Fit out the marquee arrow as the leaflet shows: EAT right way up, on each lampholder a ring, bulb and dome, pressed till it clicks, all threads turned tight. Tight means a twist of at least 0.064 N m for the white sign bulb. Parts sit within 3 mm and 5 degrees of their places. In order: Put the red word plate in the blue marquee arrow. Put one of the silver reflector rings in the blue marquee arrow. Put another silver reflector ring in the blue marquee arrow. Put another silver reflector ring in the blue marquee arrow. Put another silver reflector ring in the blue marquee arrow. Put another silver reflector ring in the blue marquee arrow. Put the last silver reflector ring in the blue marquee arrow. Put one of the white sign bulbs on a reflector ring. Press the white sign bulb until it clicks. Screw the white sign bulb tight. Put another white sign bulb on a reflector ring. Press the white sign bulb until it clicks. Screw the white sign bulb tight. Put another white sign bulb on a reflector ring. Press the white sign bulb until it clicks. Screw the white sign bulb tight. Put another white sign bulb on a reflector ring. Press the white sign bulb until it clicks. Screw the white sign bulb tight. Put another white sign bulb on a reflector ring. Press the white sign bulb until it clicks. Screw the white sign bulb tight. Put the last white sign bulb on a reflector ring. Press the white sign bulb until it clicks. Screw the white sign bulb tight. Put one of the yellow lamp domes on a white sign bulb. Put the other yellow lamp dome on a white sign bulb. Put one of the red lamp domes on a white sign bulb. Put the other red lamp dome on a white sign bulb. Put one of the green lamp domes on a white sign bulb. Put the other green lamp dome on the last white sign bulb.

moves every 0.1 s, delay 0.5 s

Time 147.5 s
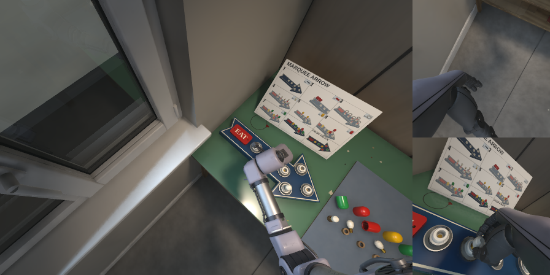C569 R576710309499600500588500547017t516531624i522564625m505562624r488542556l472540551e566652214 L464768139531561427520421443096t515512623i526395624m505394625r484394622l460398603e470641150

R501499501499533499500r500499500l500499500
R501499501499515499500t501500500i500501500m500501500
Rt501500500i500501500
Rt501498500i500503500m500502500
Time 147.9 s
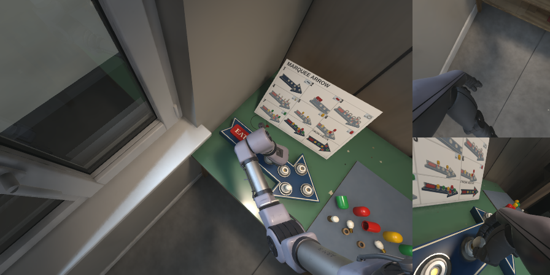C569 R576710309499600501596501472017t515530624i522564625m505562624r488543556l472540551e559652233 L464768139531561427520421443096t515512623i526395624m505394625r484394622l460398603e470641150

Rt500494500i501506500m500506500r500500502l500500502
Rt500494500m500506501r500499505l500499504
Rm500505501r500498507l500499506
R500500500500499500500t500499500r500498506l500498505
